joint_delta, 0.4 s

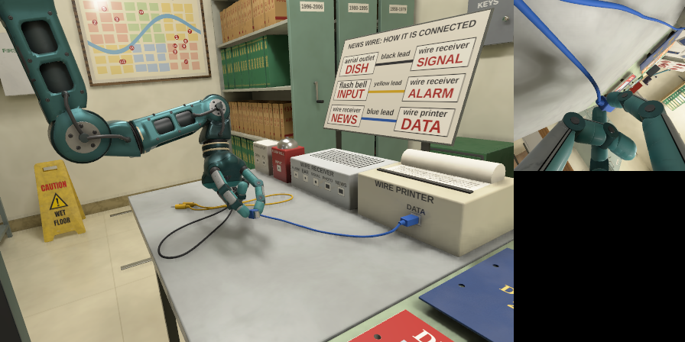R joints -8 1 98 -19 -109 84, 369 -120 61, 1 -86 -52, 22 -50 84, 21, tips 0 29 106, 17 10 154, -7 4 152. Torso joints 738. Base. Camera 141 -635 298, 43 86 -27, 88 -47 -8

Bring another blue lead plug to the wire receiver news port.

R456496464349471296485t500500500i485492493m514492491 B500500500
